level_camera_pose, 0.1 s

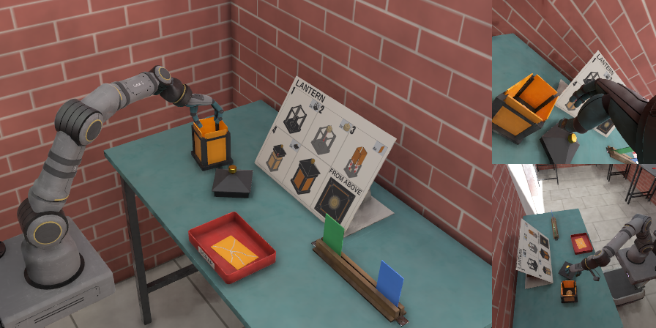R -115 925 1547, 18 98 6, 93 -19 32, 37, tips 13 15 105, 18 64 105, 3 64 105. Base. Camera 1101, 0 57 82, 100 0 0
R471731637518598506593481532037t500500500i500500500m500500500 B500500500

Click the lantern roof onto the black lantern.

R481736625530595507592469522037i500501500
